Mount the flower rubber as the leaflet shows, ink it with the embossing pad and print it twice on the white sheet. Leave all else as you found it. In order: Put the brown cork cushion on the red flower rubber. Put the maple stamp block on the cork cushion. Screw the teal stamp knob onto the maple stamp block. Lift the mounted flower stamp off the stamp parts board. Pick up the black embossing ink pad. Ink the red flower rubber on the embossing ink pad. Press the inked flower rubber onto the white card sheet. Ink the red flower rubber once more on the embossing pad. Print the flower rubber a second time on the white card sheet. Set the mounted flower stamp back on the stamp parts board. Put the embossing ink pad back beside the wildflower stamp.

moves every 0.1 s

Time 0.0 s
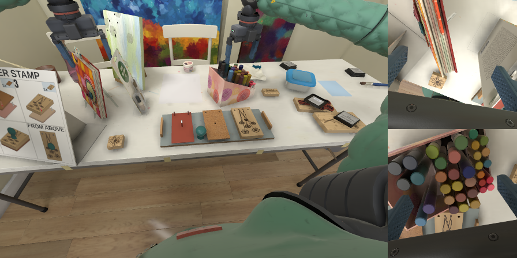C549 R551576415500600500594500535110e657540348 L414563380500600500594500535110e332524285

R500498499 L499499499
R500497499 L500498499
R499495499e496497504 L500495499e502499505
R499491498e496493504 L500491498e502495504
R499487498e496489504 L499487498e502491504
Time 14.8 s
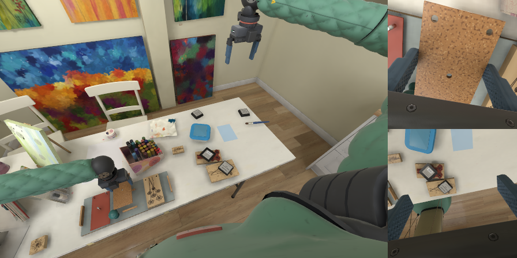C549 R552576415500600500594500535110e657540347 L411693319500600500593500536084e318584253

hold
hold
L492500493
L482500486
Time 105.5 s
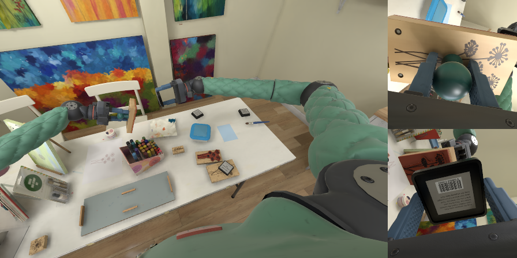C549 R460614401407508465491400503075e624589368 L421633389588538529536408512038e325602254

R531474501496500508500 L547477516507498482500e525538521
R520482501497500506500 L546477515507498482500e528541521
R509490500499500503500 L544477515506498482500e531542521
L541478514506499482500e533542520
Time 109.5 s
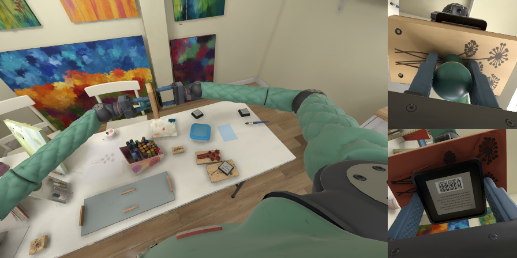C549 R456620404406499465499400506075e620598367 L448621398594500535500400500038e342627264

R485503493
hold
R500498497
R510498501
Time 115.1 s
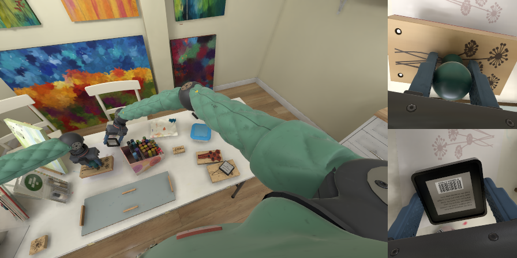C549 R372699390451579462437438452075e504593373 L368693348501600500597499524038e319589240

L501521498
L502511499
R501498499
hold
hold
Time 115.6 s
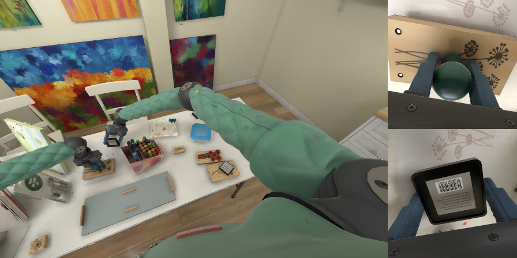C549 R372699390451579462437438452075e504593373 L368698348500600500597500525038e320592242

hold
hold
L502497500
hold
L502497500
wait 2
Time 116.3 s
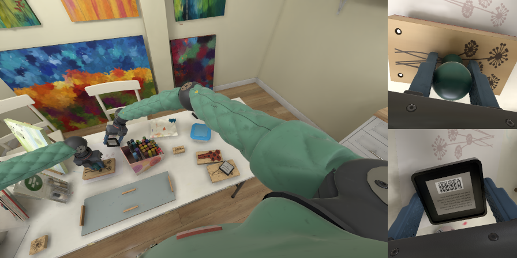C549 R371699390451579462437438452075e504593373 L369698348500600500597500525038e320592242

L502498496
R502499499 L503499493
R502503499
R502508499 L502499498
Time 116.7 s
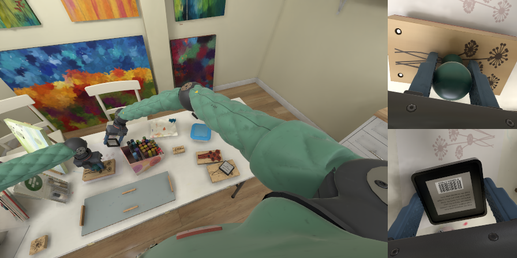C549 R372700390451579462437438452075e504594373 L369698346500600500597500525038e320592241

R501510499 L502501499
R501509499 L501502499
R501504499 L501503499
L501504500
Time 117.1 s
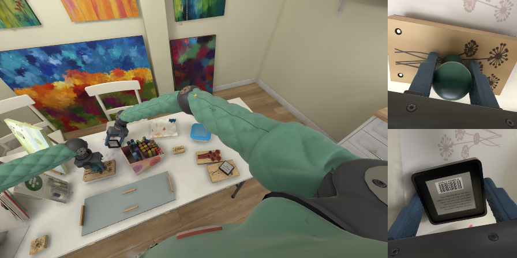C549 R371703390452579462437439452075e503597371 L369700346500600500597500525038e320593241

L501509500
L501512500
L501508500
hold
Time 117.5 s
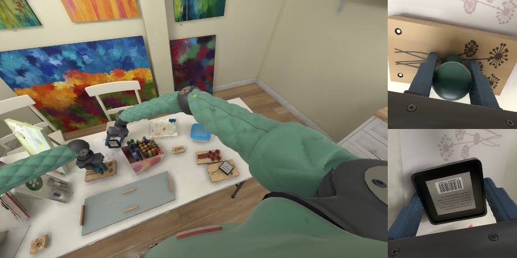C549 R371703391451579463437439452075e502597371 L369703347500600500597500525038e320595243

hold
R501502498500500500500 L500505499
L500496499
R501500499 L500487499
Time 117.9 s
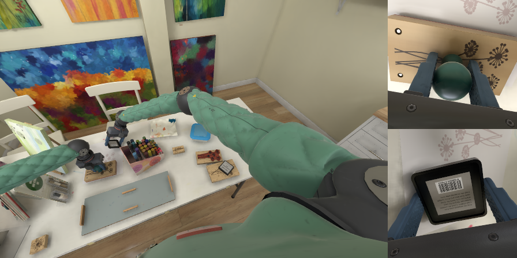C549 R371703391452579463437439452075e501597371 L368703347500600500597500525038e320595243

R501490499 L501480500
R502479498 L502476500e498491503
R502479498 L503483499
hold
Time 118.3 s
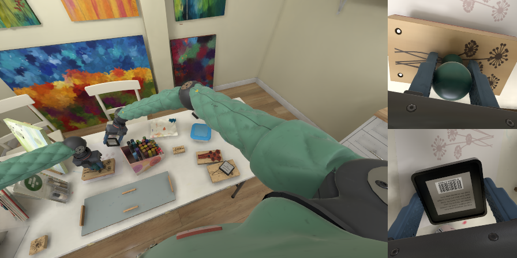C549 R372698390451579463437439452075e505592373 L369696346500600500597500525038e320591240

hold
hold
hold
hold
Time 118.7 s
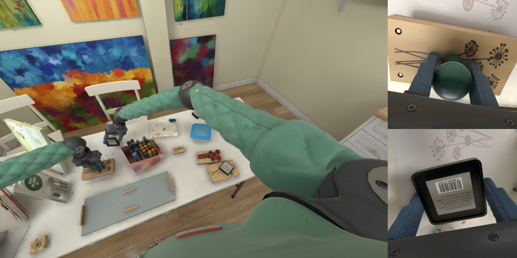C549 R372698390452579463437439452075e505592373 L369696346500600500597500525038e319591241

R502488499 L502488498500502501500
R503475499501498500500 L503478495500504501500
R507461498502494499500 L505474488500510500500
R511453496502489497500e496471504 L508478481500515500500
